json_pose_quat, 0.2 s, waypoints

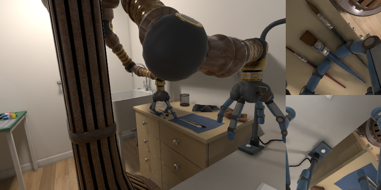R 369 -524 247, 0 0 -100, 0 100 0, 195, tips 0 -110 179, 109 0 179, 0 109 179, -110 0 179. L 399 58 149, 0 0 -100, -100 -2 0, 25, tips 0 22 163, 146 0 157, 0 -22 163, -146 0 157. Base. Camera -218 -781 494, 48 86 -18, 86 -50 -7
{"right": {"position": [0.369, -0.524, 0.247], "rotation": [0.001, 0.000, -1.000, -0.001], "gripper": 0.195, "thumb": [0.000, -0.110, 0.179], "index": [0.109, 0.000, 0.179], "middle": [0.000, 0.109, 0.179], "ring": [-0.110, 0.000, 0.179]}, "left": {"position": [0.399, 0.058, 0.149], "rotation": [0.001, 0.713, -0.702, -0.001], "gripper": 0.025, "thumb": [0.000, 0.022, 0.163], "index": [0.146, 0.000, 0.157], "middle": [0.000, -0.022, 0.163], "ring": [-0.146, 0.000, 0.157]}, "base": [0.000, 0.000, 0.000]}

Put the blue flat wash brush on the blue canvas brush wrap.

{"right": {"position": [0.369, -0.525, 0.247], "rotation": [0.001, -0.001, -1.000, 0.000]}, "left": {"position": [0.400, 0.058, 0.149], "gripper": 0.021, "thumb": [0.000, 0.019, 0.163], "index": [0.146, 0.000, 0.158], "middle": [0.000, -0.019, 0.163]}}
